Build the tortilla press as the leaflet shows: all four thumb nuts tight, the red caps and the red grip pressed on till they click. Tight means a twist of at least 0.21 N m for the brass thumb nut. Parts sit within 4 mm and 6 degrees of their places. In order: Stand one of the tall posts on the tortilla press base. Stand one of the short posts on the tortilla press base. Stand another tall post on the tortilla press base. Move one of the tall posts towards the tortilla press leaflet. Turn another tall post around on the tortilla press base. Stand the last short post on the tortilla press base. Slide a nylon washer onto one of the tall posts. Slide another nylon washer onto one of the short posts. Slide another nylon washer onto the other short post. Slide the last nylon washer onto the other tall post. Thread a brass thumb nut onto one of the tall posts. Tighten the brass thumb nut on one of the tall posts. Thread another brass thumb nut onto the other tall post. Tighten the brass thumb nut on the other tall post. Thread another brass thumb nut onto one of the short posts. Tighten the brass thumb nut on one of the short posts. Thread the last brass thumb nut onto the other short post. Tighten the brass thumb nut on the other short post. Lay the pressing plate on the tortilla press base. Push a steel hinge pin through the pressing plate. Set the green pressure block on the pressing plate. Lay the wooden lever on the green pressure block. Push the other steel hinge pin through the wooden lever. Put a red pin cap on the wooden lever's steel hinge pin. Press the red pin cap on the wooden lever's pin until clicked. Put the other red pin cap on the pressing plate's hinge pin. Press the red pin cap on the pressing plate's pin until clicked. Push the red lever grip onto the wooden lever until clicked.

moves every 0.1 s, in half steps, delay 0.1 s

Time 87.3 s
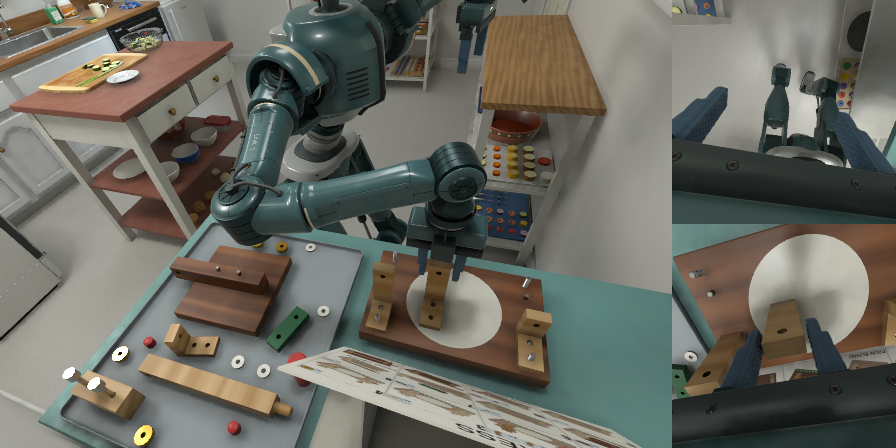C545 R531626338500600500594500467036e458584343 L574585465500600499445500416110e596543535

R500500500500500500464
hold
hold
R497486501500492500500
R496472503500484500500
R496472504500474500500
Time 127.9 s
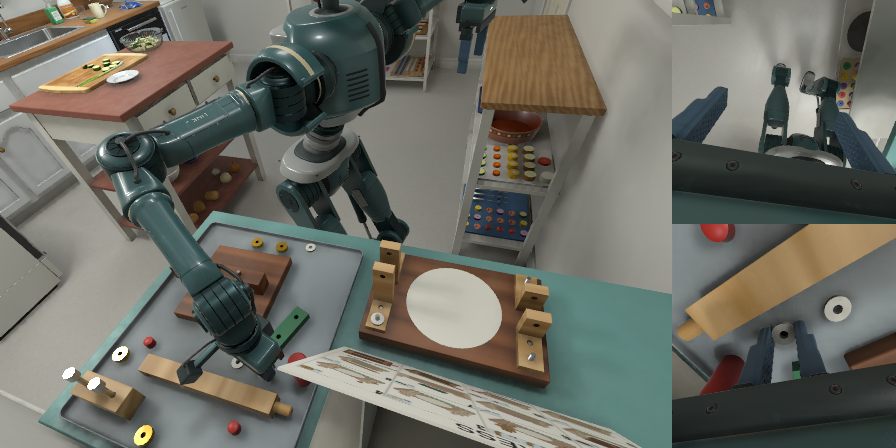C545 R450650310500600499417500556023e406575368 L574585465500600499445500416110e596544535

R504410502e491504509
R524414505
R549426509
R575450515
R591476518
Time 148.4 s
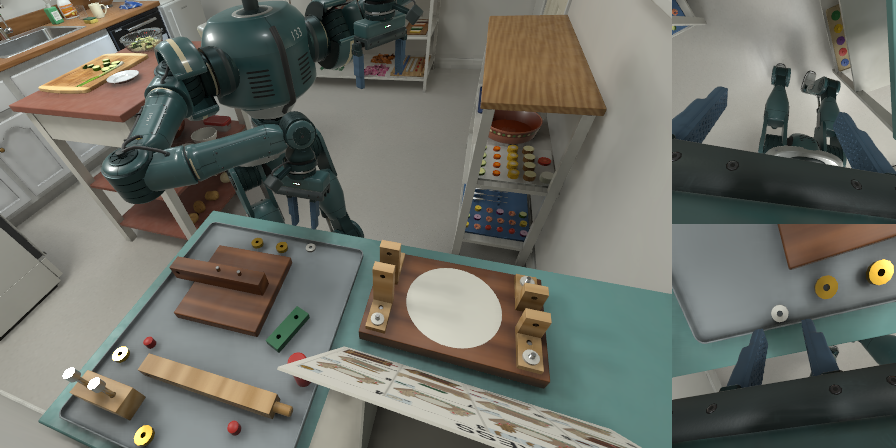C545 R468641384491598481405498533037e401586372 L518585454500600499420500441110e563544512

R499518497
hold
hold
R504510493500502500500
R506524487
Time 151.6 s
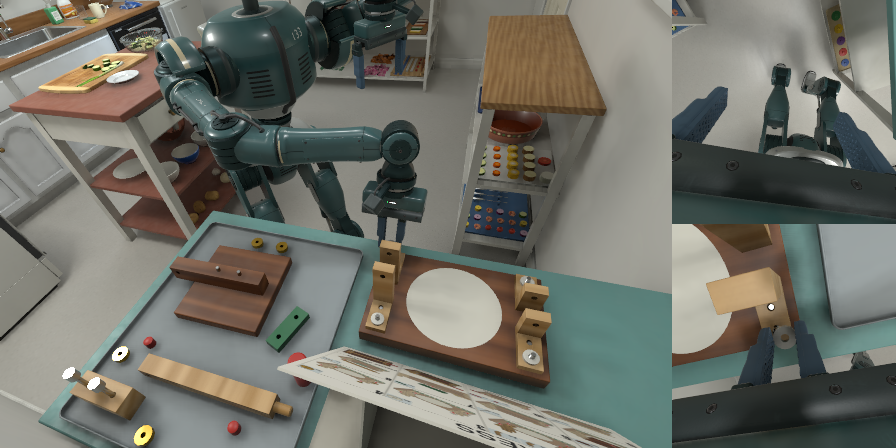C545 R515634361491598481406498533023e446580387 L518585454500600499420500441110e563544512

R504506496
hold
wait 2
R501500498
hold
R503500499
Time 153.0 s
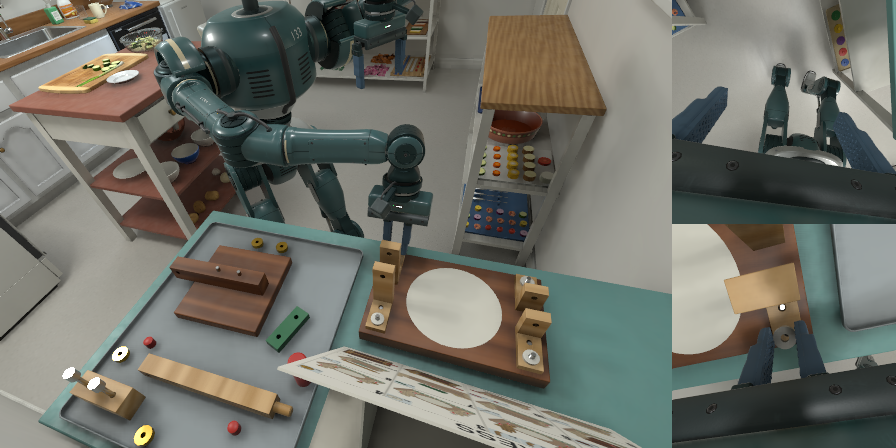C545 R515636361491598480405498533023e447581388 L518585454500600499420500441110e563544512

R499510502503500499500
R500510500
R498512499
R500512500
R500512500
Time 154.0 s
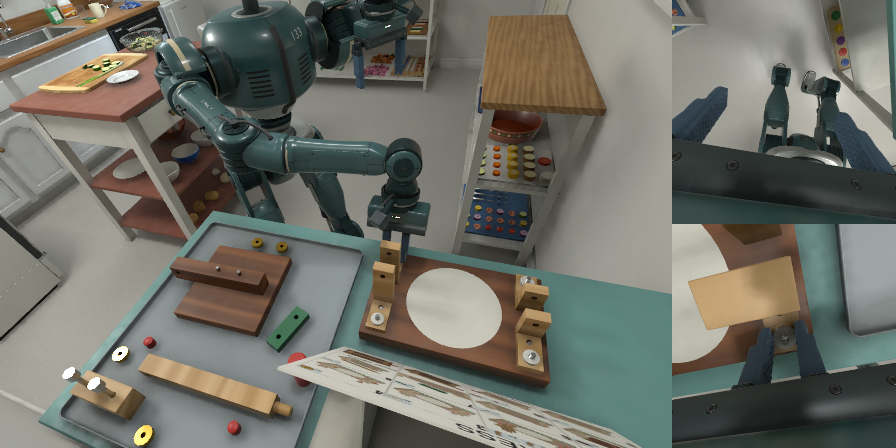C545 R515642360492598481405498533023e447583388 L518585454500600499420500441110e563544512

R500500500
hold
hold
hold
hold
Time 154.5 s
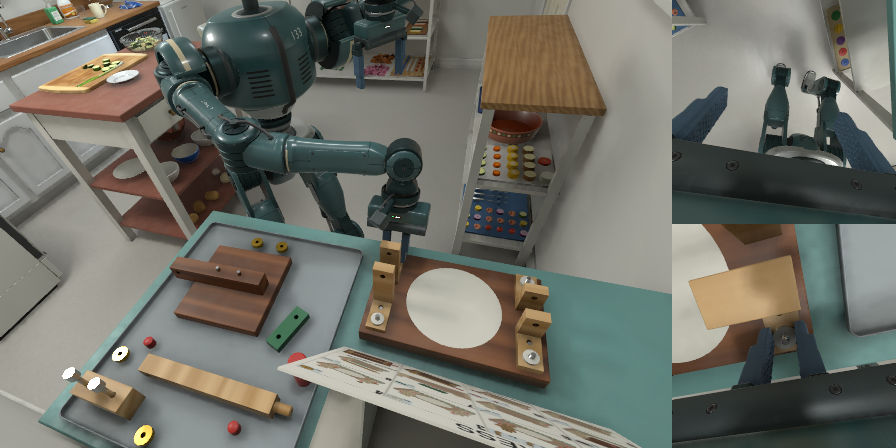C545 R515642361492598481405498532023e447583388 L518585454500600499420500441110e563544512

hold
R502500501500500500510
R502500501500500500508
hold
hold
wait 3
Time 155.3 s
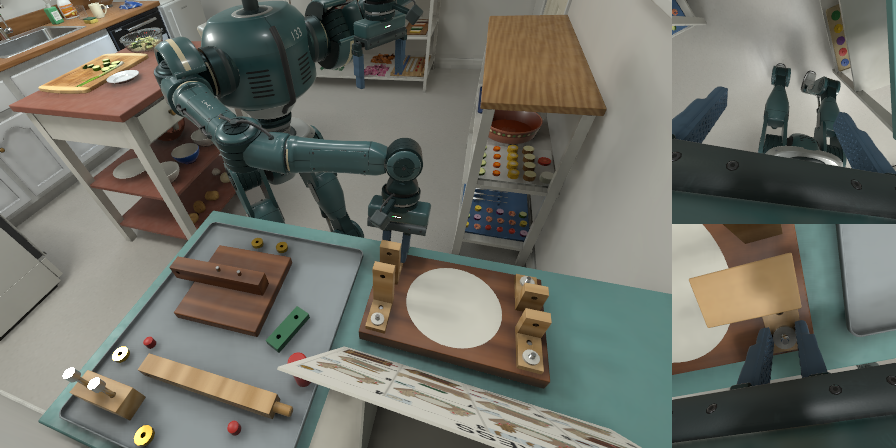C545 R515642361492598481405498533031e447583388 L518585454500600499420500441110e563544512

hold
R497494501
R489476508
R473462518502498501500
R442468527504494500503
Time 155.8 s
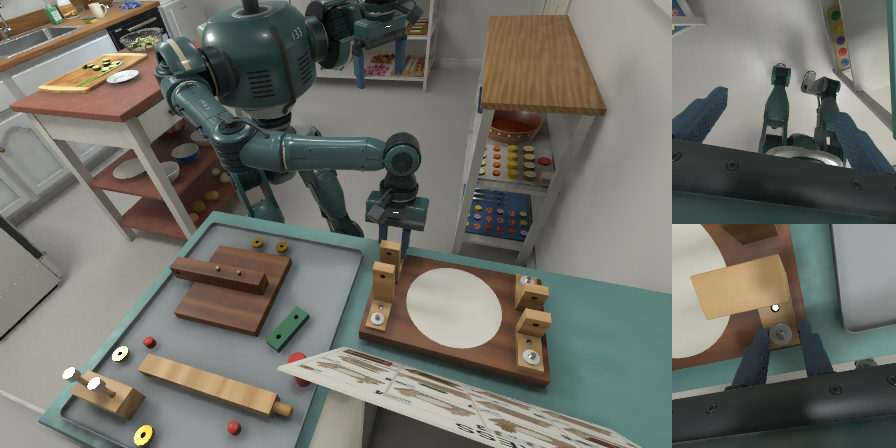C545 R513637363492598481405498532031e443581385 L518585454500600499420500441110e563544512

R415484532505492498500
R404498533508492497500
R403506535510492498500
R403508535509492500500
R404508533507492499503
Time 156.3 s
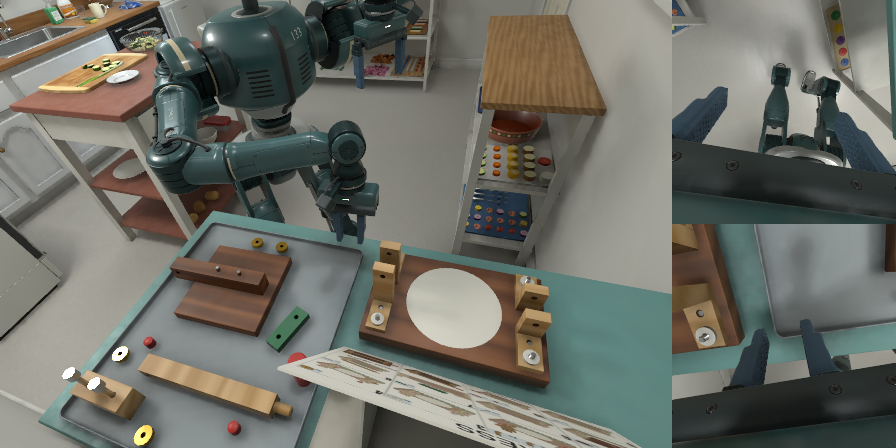C545 R488635371496599486403499524034e416583373 L518585454500600499420500441110e563544512

R402508532507492499500
R402508532509490500500
R404508533509490500500
R404510533509492500503
R404510533509492500500
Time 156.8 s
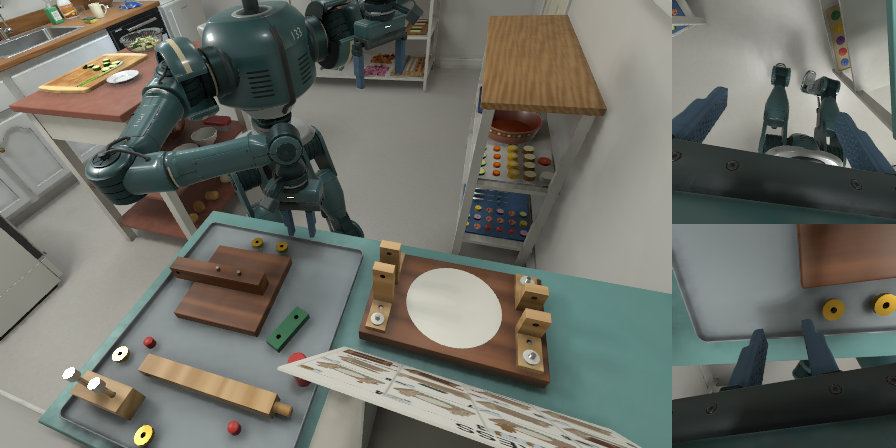C545 R461637380498600492401499516040e388584373 L518585454500600499420500441110e563544512

R404510533508492502500
R404512531508492502500
R413516528507492499500
R437522520504494500500
R465522512504496500500
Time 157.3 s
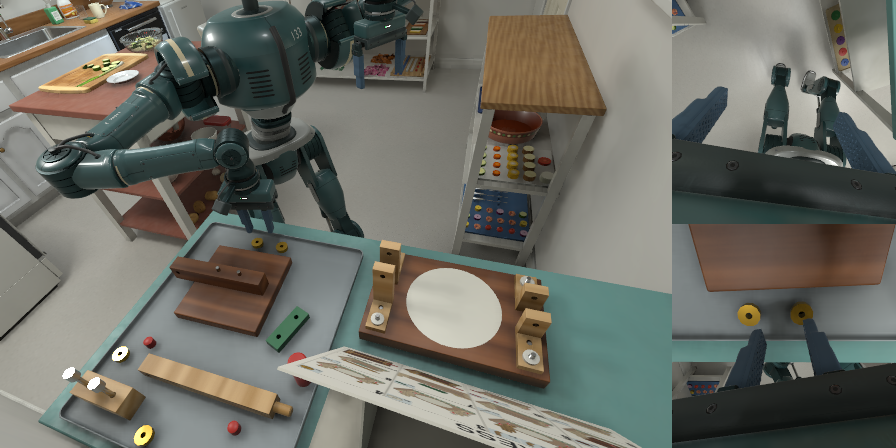C545 R438641387499600498400499509040e364584381 L518585454500600499420500441110e563544512

R487514505
hold
hold
R498512499499496502500
R495524497499492502500
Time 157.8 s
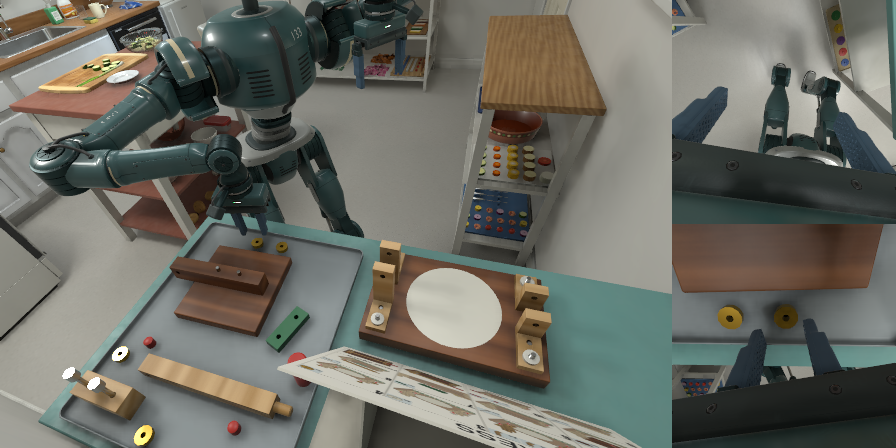C545 R436644388498600499400498506040e362584382 L518585454500600499420500441110e563544512

R496536498500494500500
R499540497
R500532500500498500500
R500518500
R500508500
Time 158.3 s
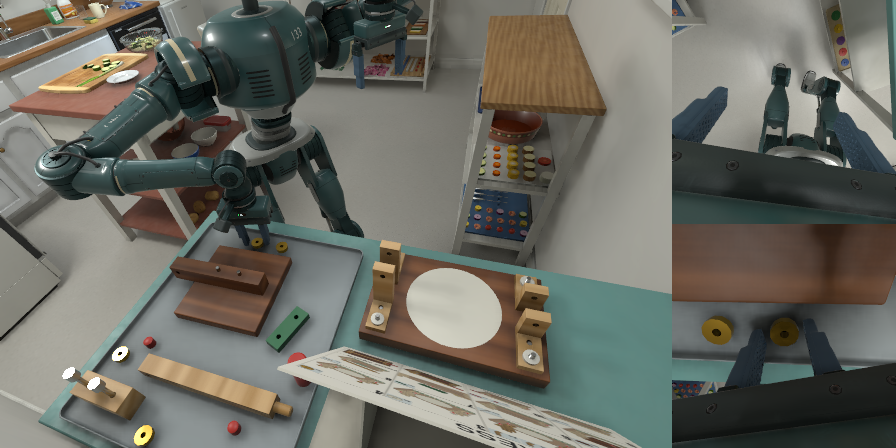C545 R435652387498600499400498503040e362587382 L518585454500600499420500441110e563544512

R500502500
hold
R500500500500500500460
hold
hold
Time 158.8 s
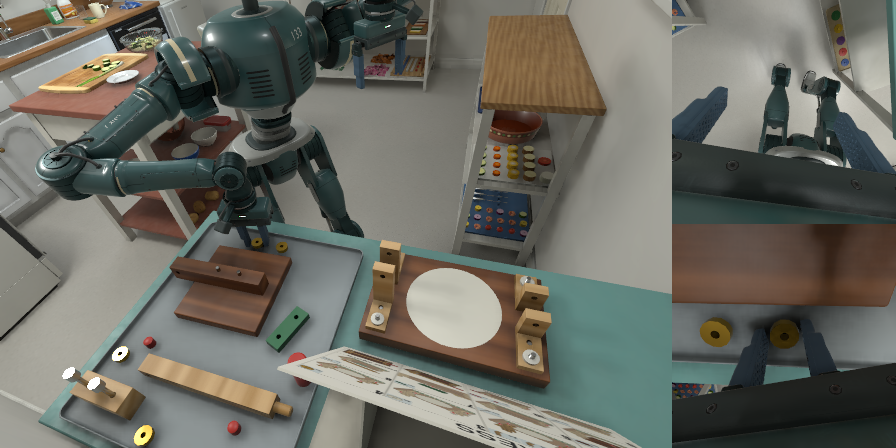C545 R435653387498600499400498503027e362587382 L518585454500600499420500441110e563544512

hold
hold
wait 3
R499498502
hold
hold
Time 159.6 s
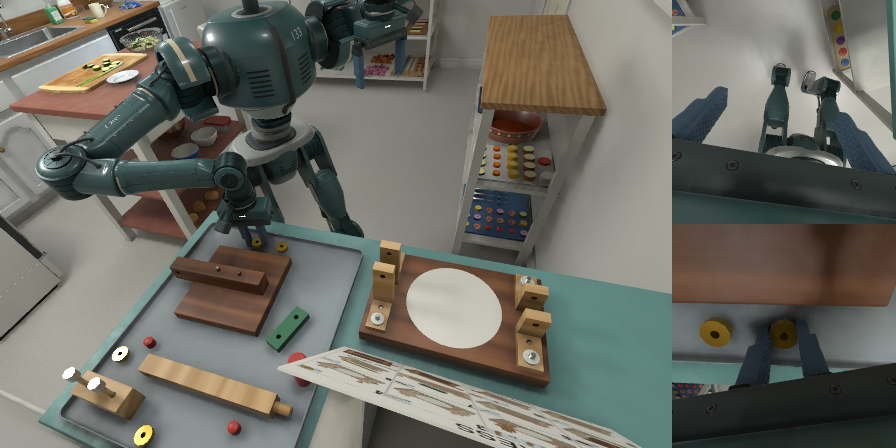C545 R435652387498600499400498503026e362587382 L518585454500600499420500441110e563544512

hold
R511478496500498500500
R525458490500494500500
R554458482500486500500
R580468473500478500500
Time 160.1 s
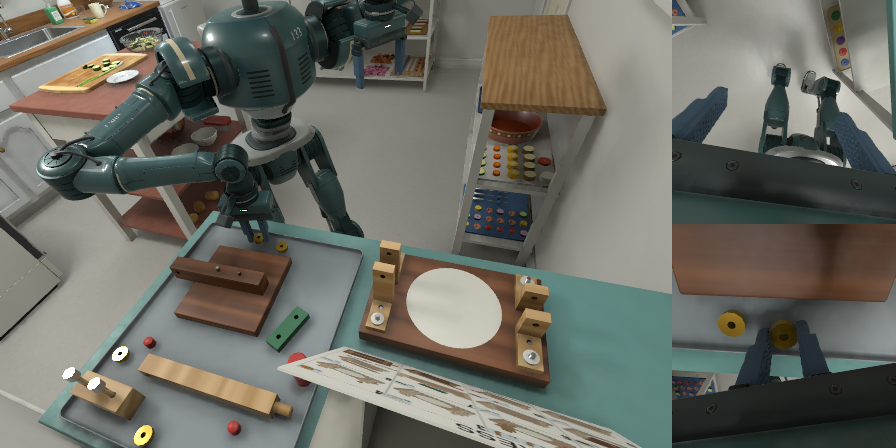C545 R441646385498600499400498498026e368586379 L518585454500600499420500441110e563544512

R594474468500474500500e593500465
R596478469500474500500e595494471
R596480469498474499500
R596480467498474499500
R596480467498474499500
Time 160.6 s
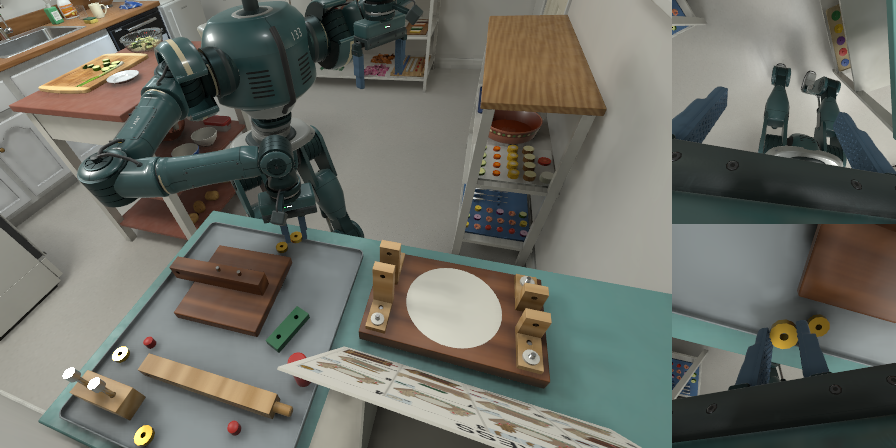C545 R468640377498600499404498473026e394585372 L518585454500600499420500441110e563544512

R596482467499474497500
R596480467499474497500
R596480467498474499500
R596480467498476499500
R596482467498476499500
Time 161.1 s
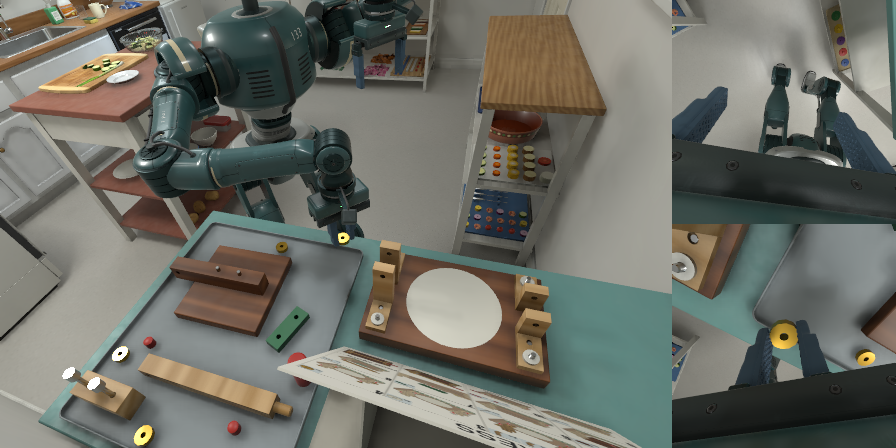C545 R494634368498600499413498451026e421582375 L518585454500600499420500441110e563544512

R596484467499474497500
R592488467499474497500
R568502475498482499500
R539514484496490498500
R516514490
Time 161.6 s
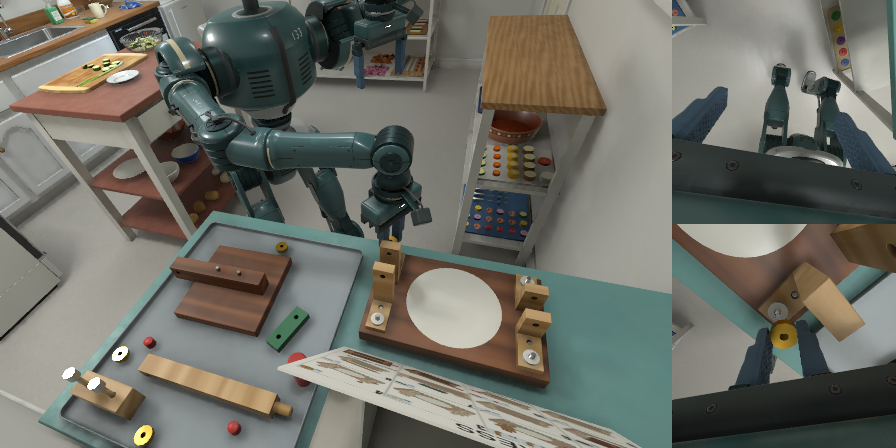C545 R515633362499600499424499435026e444579385 L518585454500600499420500441110e563544512

R504506496500498500500
hold
hold
hold
R500504500
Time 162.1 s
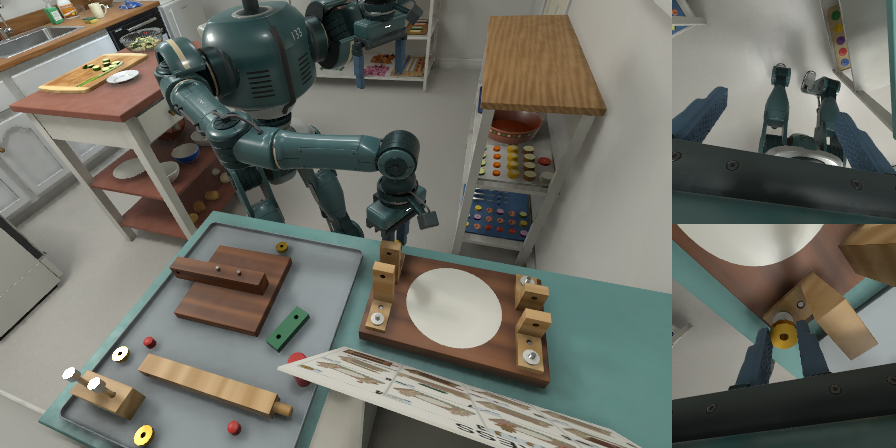C545 R515634362499600499425499434026e445580386 L518585454500600499420500441110e563544512

R501510503499500502500
R501512503
R500510500
R499510497
R500512500
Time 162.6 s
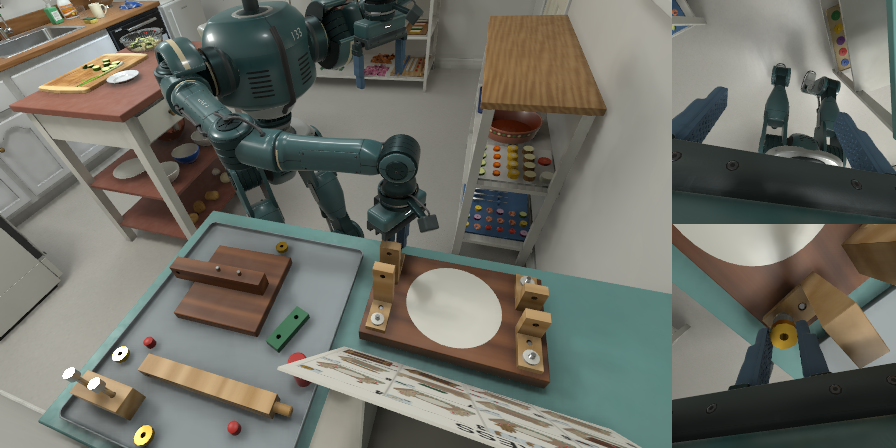C545 R515637362498600499425498434026e446581387 L518585454500600499420500441110e563544512

R500512500
R500510500
R500510500
R500500500
hold
hold
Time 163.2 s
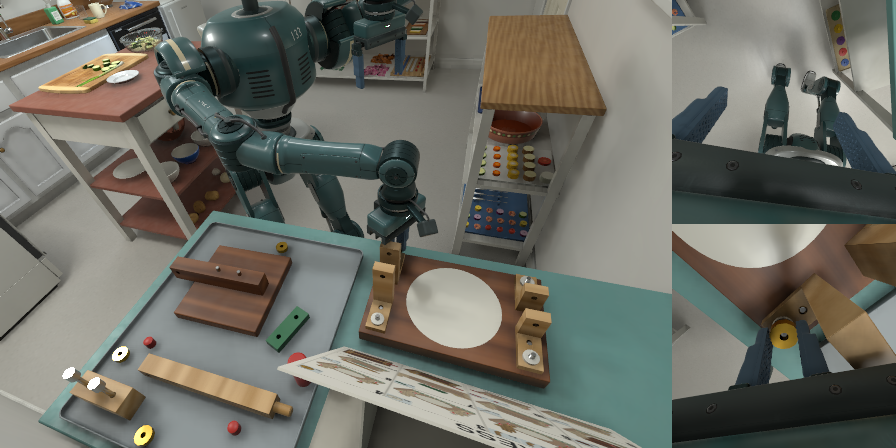C545 R516639362498600499425498434026e446582387 L518585454500600499420500441110e563544512

hold
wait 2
R500500500500546500504
R500500500502592501500
R500500500502606501500
R500500500502608501500
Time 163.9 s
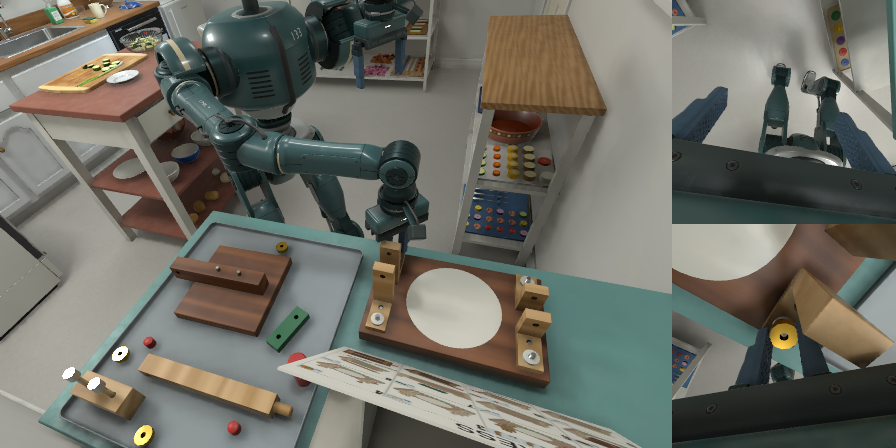C545 R516639362498600500404498473026e446582387 L518585454500600499420500441110e563544512

R499500502502608501500
R499500502502608501500
R499500502502608501500
R501500503502608501500
R501500503503608499500
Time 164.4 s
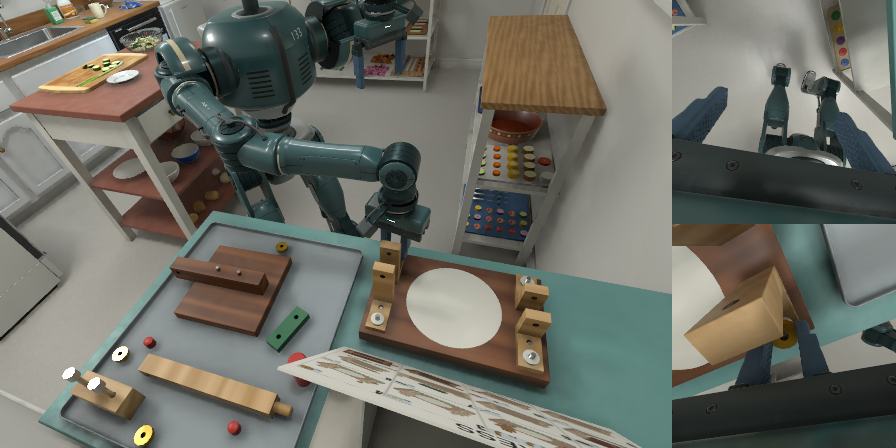C545 R515639362498600501427498568026e446582387 L518585454500600499420500441110e563544512

R501500503503608499500
R501500503503608499500
R502500501504608500500
R502500501504608500500
R502500501503608499500
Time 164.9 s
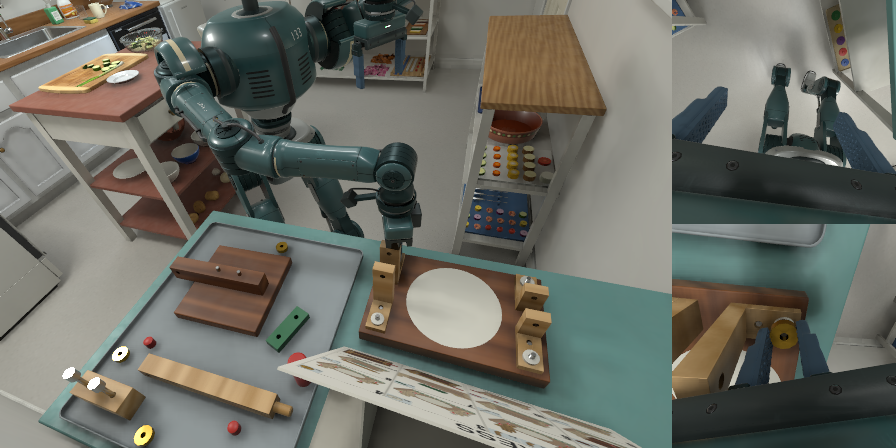C545 R515639362500600502521498598026e445583386 L518585454500600499420500441110e563544512

R502500501503608499500
R502500501503608499500e496510498
R502500501503608499500
R502500501503608499500
R502500501503608499500
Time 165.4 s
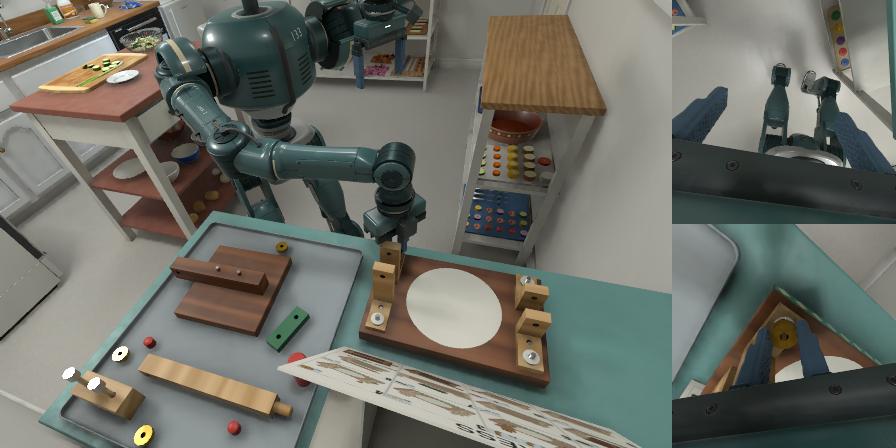C545 R516639362502600500594498533026e444585386 L518585454500600499420500441110e563544512

R502500501501608498500
R502500501501608498500
R502500501503608499500
R503500499503608499500
R503500499501610498500
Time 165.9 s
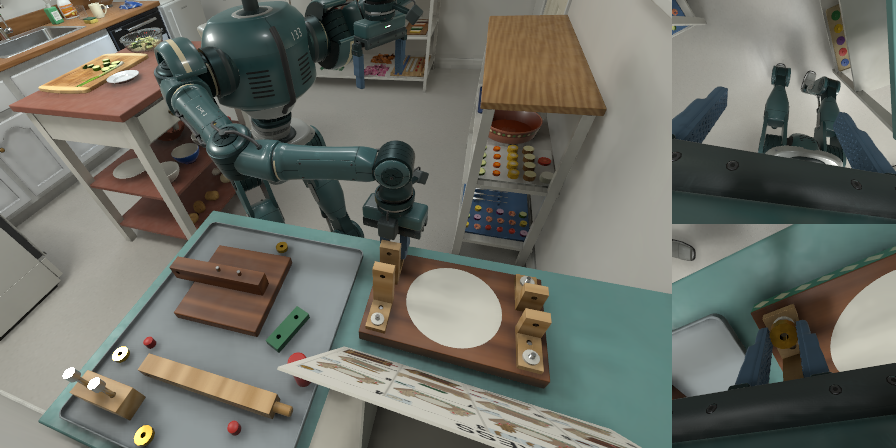C545 R516639362501600498577498437026e444586386 L518585454500600499420500441110e563544512

R501500498500608500500
R500500500501600498510
R500500500501564498508
hold
hold
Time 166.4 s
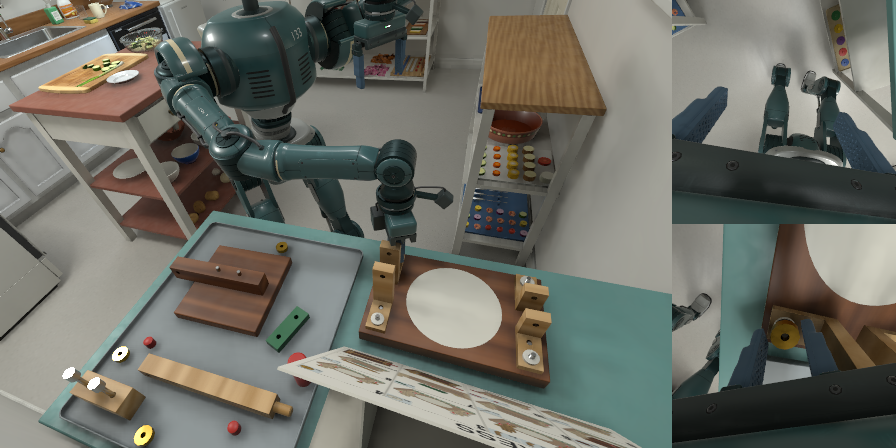C545 R516639362500600497509497400034e444586387 L518585454500600499420500441110e563544512

R500500500500500500500
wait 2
R500500500500456500500
R500500500500412500500
R501500498497398501500
R500500500497396501500
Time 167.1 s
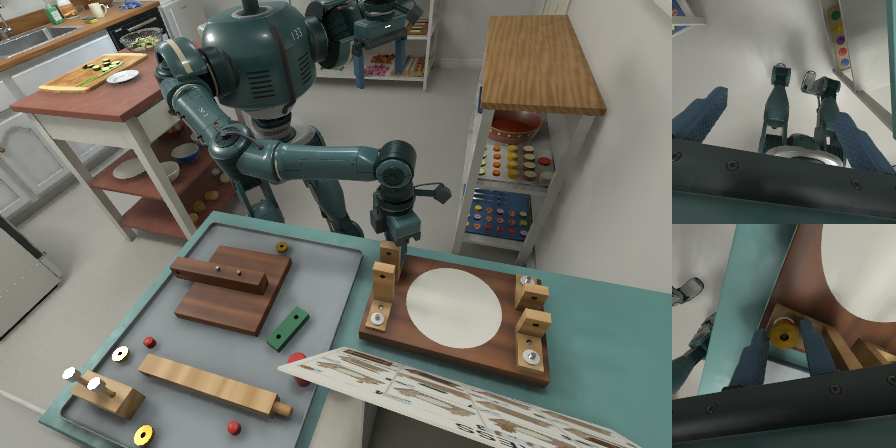C545 R516639362501600498548498413034e444586386 L518585454500600499420500441110e563544512

R500500500498396499500
R500500500498396499500
R500500500500396500500
R502500501500396500500
R502500501498396499500
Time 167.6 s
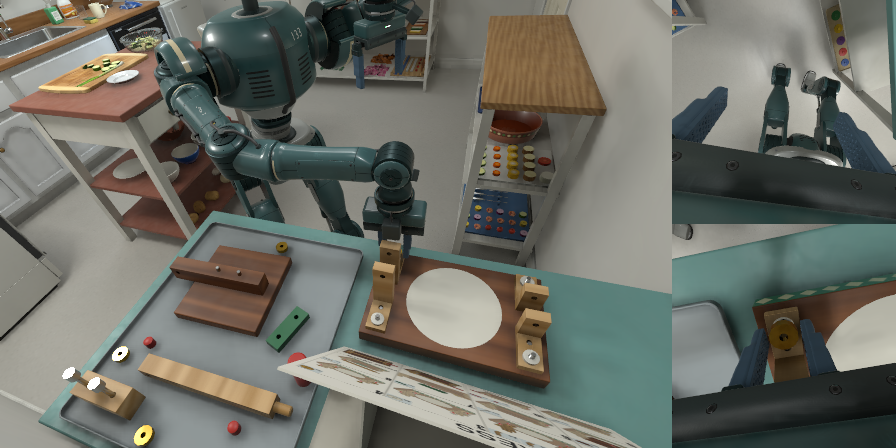C545 R516639362502600500600498492034e443585386 L518585454500600499420500441110e563544512

R499500502498396499500
R498500499498396499500
R500500500498396499500
R500500500498396499500
R500500500497398501500
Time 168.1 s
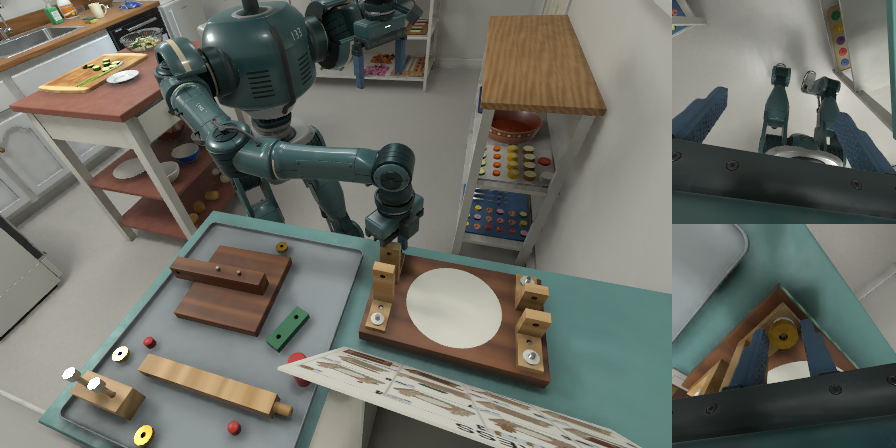C545 R516639362502600502561497579034e444584386 L518585454500600499420500441110e563544512

R500500500497398501500
R499500502500396500500
R498500499500396500500
R500498500498396499500
R500498500498396499500
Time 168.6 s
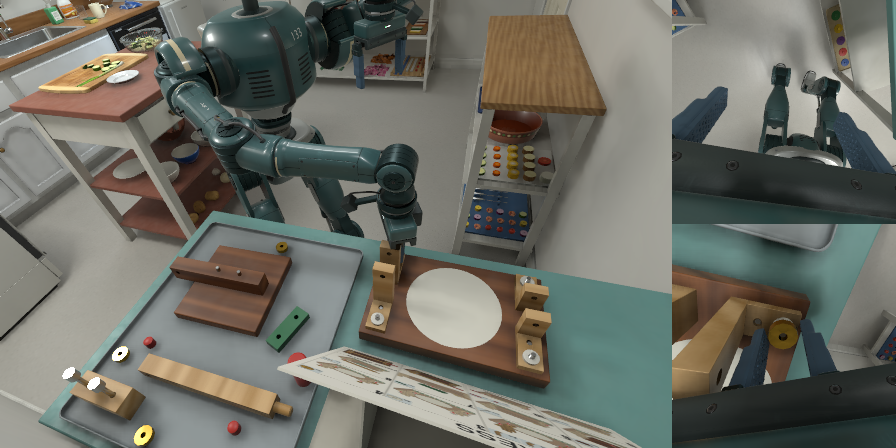C545 R516639362499600503468497595034e446582387 L518585454500600499420500441110e563544512

R500500500498396499500
R498502499498396499500
R500500500499396502500
R501500498499396502500
R500500500498404499500
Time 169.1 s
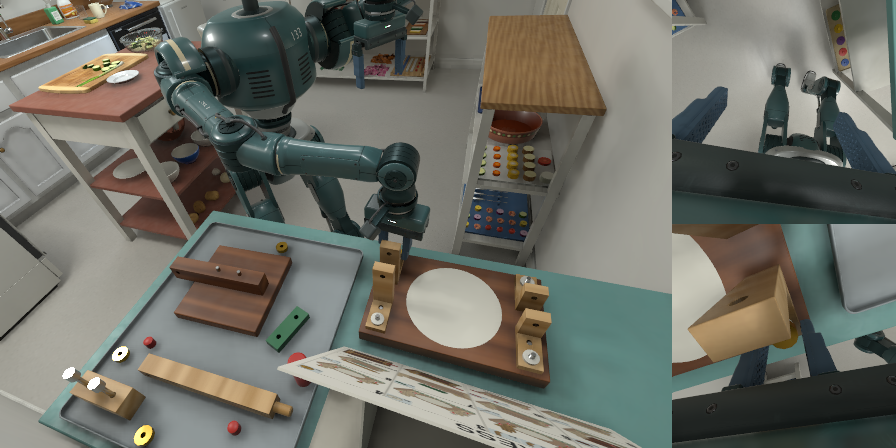C545 R516639362497600501403497525034e447581388 L518585454500600499420500441110e563544512

R498500499498440499500
hold
hold
R502500501500500500486
hold
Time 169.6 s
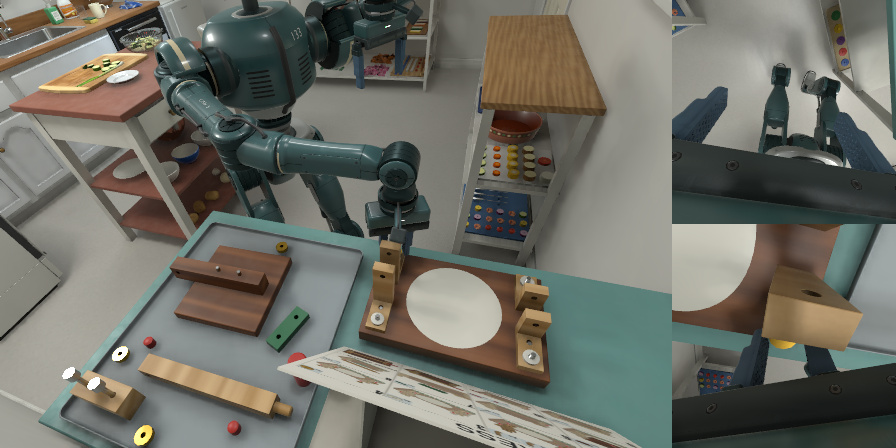C545 R515639362498600500401498489034e446581387 L518585454500600499420500441110e563544512

hold
hold
hold
hold
R500500500502544501504
R500500500502588501500
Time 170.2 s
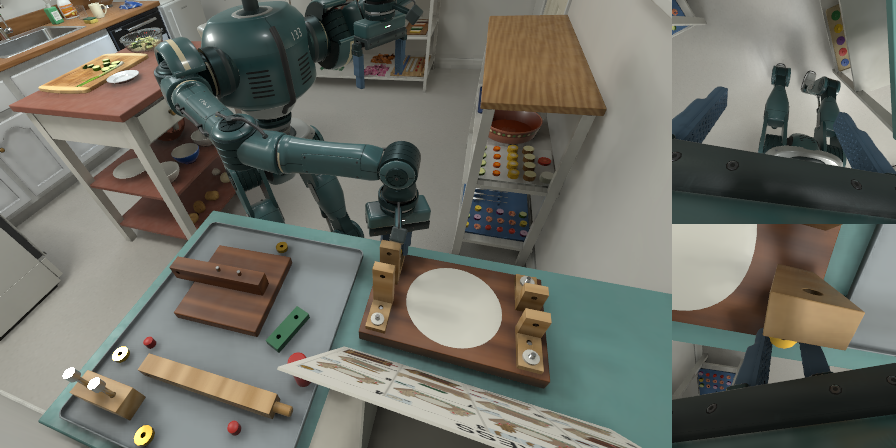C545 R515639362497600500400497502027e447581388 L518585454500600499420500441110e563544512

R500500500502602501500
R500500500500604500500e498508499
R500500500500604500500
R500500500503604499500
R502500501503604499500
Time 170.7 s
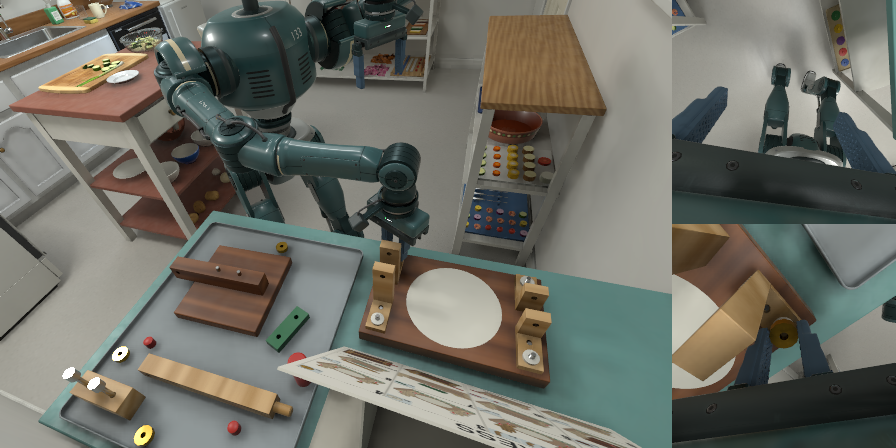C545 R516639362499600502446498584027e446583387 L518585454500600499420500441110e563544512

R502500501502604501500
R502500501502604501500
R502500501503604499500
R502500501503604499500
R500500500502604501500
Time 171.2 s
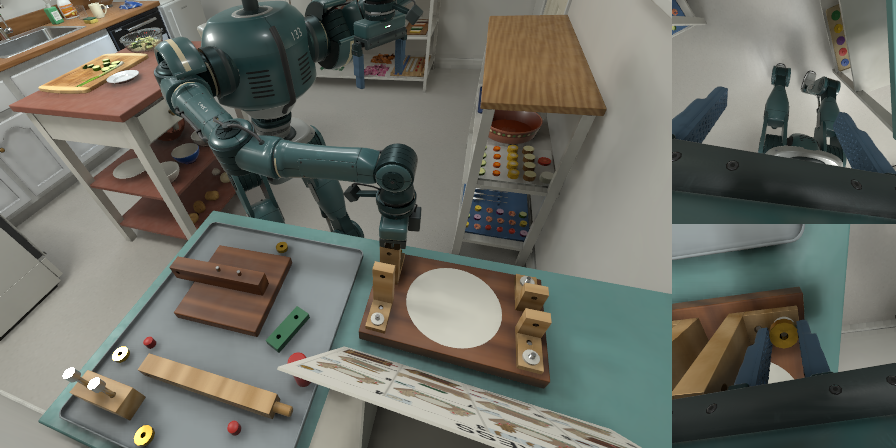C545 R516639362501600502541498591027e445584386 L518585454500600499420500441110e563544512

R500500500502604501500
R502500501501604498500
R502500501501604498500
R502500501503604499500e497512501
R502500501503604499500
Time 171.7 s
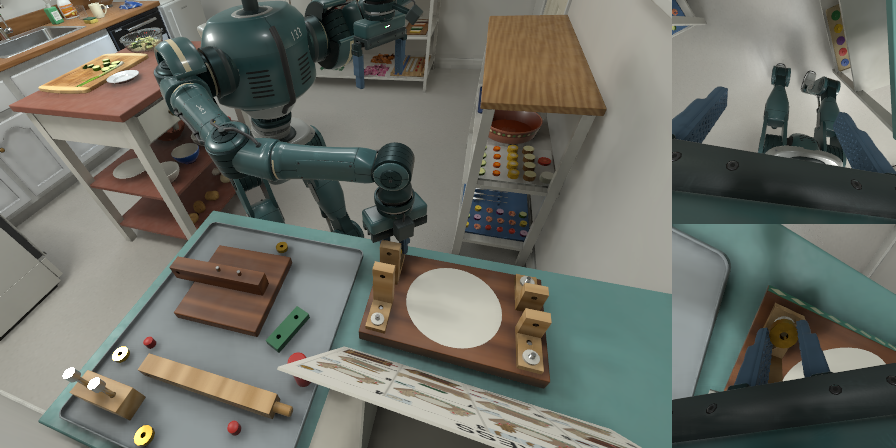C545 R516639362502600500599498516027e443585386 L518585454500600499420500441110e563544512

R502500501500604500500
R500500500500604500504
R500500500503604499500
R500500500503604499500
R500500500502604501500
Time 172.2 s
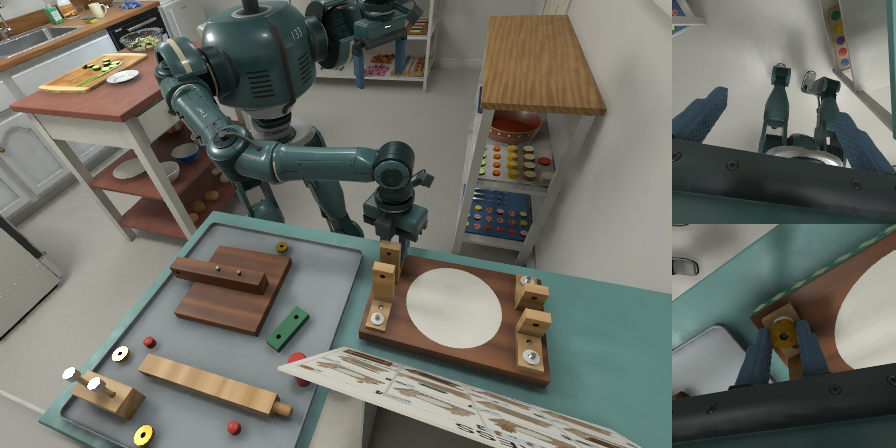C545 R516639362501600498568498427026e443586386 L518585454500600499420500441110e563544512

R500500500502604501500
R500500500501596498510
R500500500501560498508
hold
hold
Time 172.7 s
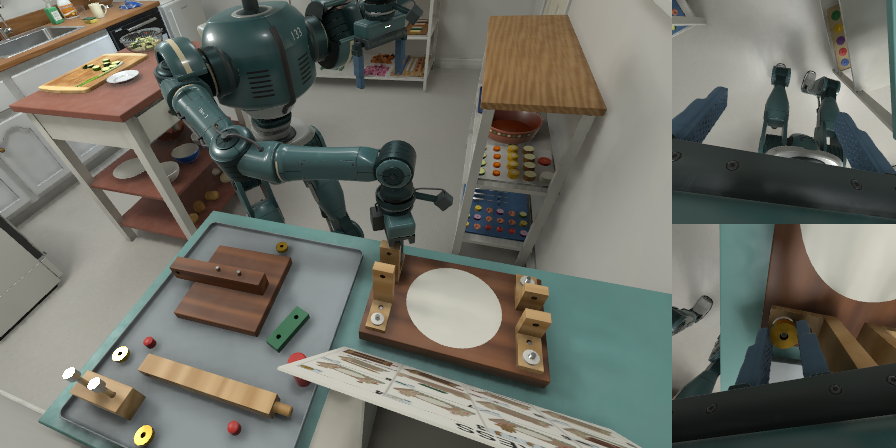C545 R515639362500600497508497400026e444587387 L518585454500600499420500441110e563544512

hold
hold
hold
hold
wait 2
R501500498499456502500
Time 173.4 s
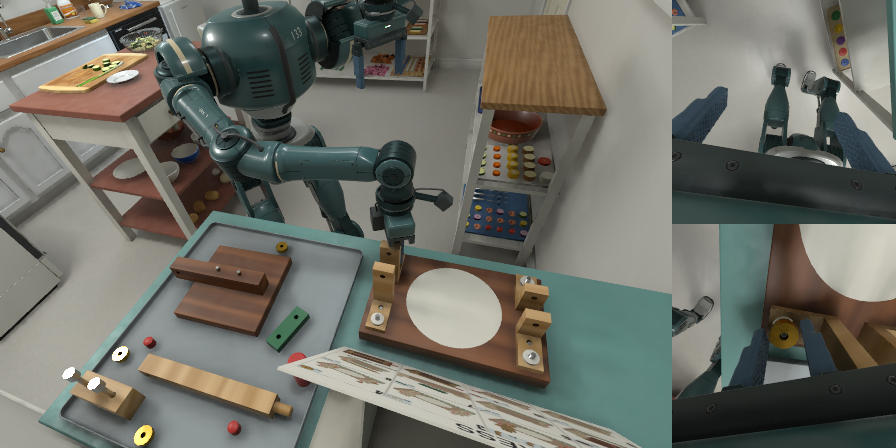C545 R515639362500600497509497400034e444587387 L518585454500600499420500441110e563544512

R501500498499410502500
R502500501498394499500
R500500500498394499500
R500500500498394499500
R500500500500392500500
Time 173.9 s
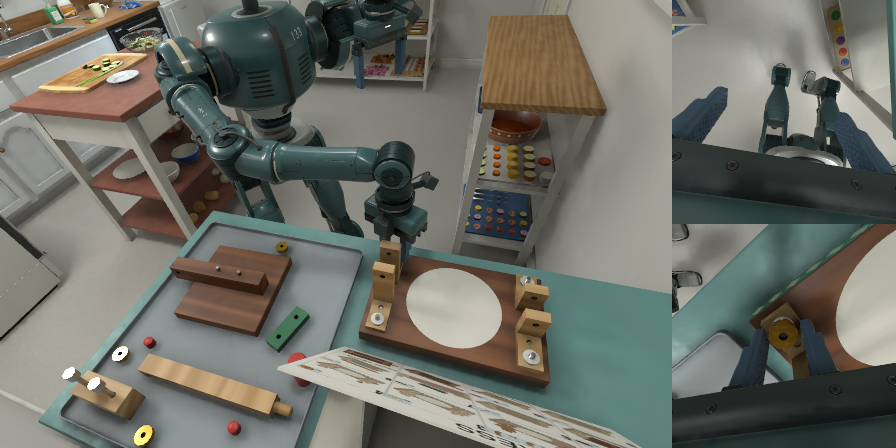C545 R516639362502600498585497448034e443586386 L518585454500600499420500441110e563544512

R500500500500392500500
R501500503498392499500
R501500503498394499500
R500500500497394501500
R500500500498392499500
